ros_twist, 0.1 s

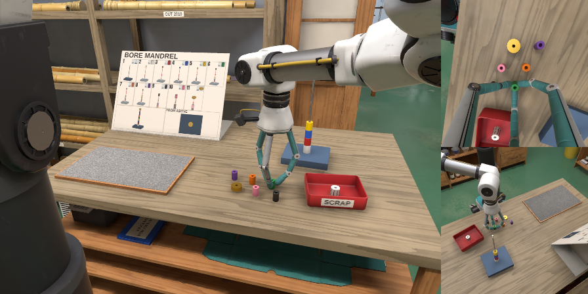R 482 -281 780, 0 0 -100, 94 -35 0, 13, tips 0 -12 198, 12 7 199, -11 6 198. Camera -212 -249 1210, 89 12 -43, 13 -99 -2

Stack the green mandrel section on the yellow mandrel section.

twist: {linear: {x: 0.002, y: -0.001, z: 0.033}, angular: {x: 0.00, y: 0.00, z: 0.00}}
gripper: {position: 0.000}
thumb: {thumb_x: 0.000, thumb_y: 0.000, thumb_z: 0.000}
index: {index_x: 0.000, index_y: 0.000, index_z: 0.000}
middle: {middle_x: 0.000, middle_y: 0.000, middle_z: 0.000}
